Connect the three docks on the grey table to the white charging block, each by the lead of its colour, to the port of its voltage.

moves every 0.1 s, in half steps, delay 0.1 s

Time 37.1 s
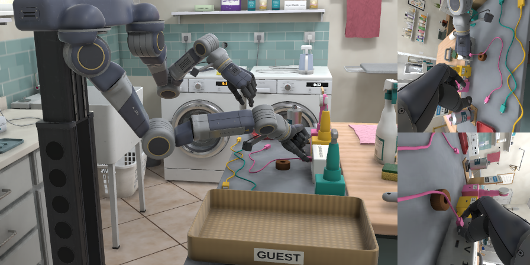C515 R580615597568574499516487598006t515533624i517564626m506545563r490543556l478542551e469588563 L540582642537588529439499579015t515474624i515432625m506456575r490460566l479461559e467575702

R485476493t500494500i499504499m500499503r500499502l500499501 L545568526516484482500e467534475
R472458483m500499506r500498506l501497503 L545574524516484480500e466536467
R457446470500502500500t500496501i499501500m500500506r500499504l500498505 L540576520516484480500
R445442455500506502500i499500500m500500506r500499503e469518495 L530572515514486482500
R438448442500510504500m500500505r500499505l500500502e467520493 L521564510513488487500e484520478
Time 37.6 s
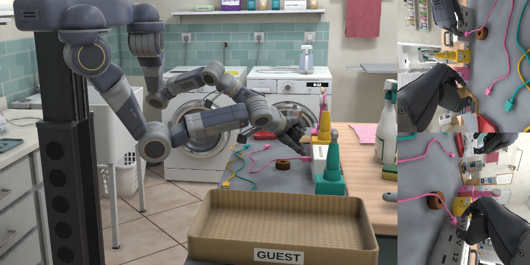C515 R575607593568574498516487598014t515527624i516569625m506544568r490541560l479539554e465591562 L552601649544576547428499569015t515474624i515432625m506456575r490460566l479461559e459583695

R435454436503516506500t500499500m500499504l501500502 L513546505509492491500e500502496
R437460432503522508500m500500502r500500504 L504528500e503494506
R437464430501526510500m500500502l500500502 L498514500e503496506
R434468428501526510500l500500502 Le500500502
R434470426503526510500
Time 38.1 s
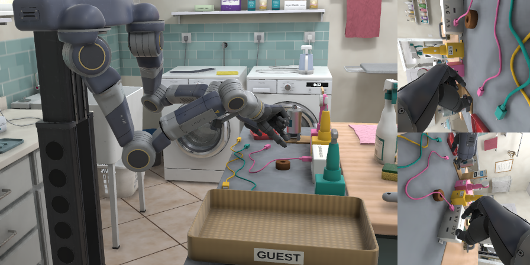C515 R558595575562577488533487594016t515525624i515569625m506543574r490540566l479539558e455596559 L556612651546570554424500565015t515474624i515432625m506456575r490460566l479461559e457585693

R436472424503526510500
R438474424501528510500l500500501
R436478424501528512500
R436478424503526510500
R438480422503526510500
